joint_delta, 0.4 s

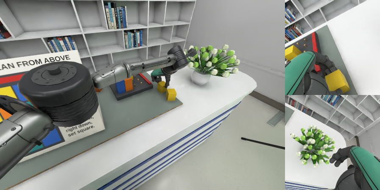R joints -7 128 49 52 121 -87 -16, 579 -468 402, -1 1 -100, 98 20 -1, 63, tips 15 8 125, 24 86 126, 6 85 125, -10 40 66, -21 39 59. L joints 112 -10 -96 47 58 -78 99, 709 -111 60, 11 -17 -98, -85 -53 0, 38, tips 15 -20 124, 23 -73 125, 7 -73 126, -10 -40 66, -21 -39 60. Torso joints 94. Base. Head 0 22. Camera 245 0 386, 75 0 -66, 0 -100 0

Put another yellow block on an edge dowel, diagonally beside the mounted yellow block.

R501500500500500500500501t500500500i500500500m500500500r500500499l501500499 L491501537500470482487481t504461485i498521494m499520492r500500495l501500497 B500500500
